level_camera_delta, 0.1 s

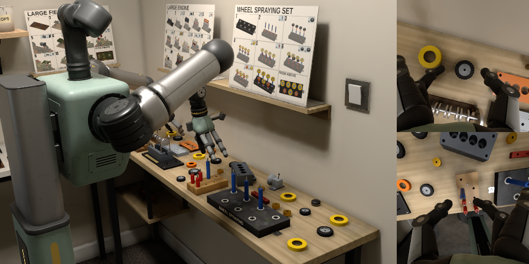R 2 585 1576, 13 99 4, 45 -3 -89, 40, tips 0 -30 145, 23 102 129, 0 28 146, -23 102 129. L -144 673 2130, 38 86 34, 66 1 -75, 71, tips 0 45 145, 23 -102 129, 0 -44 147, -23 -102 129. Base. Camera 718, -2 31 95, 100 5 0

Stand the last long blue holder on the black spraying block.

R500506500500500500497t500503500i500499500m500498500r500500500 L500500500500500500501t500501500i500501501m500500500r500501501 B500500500
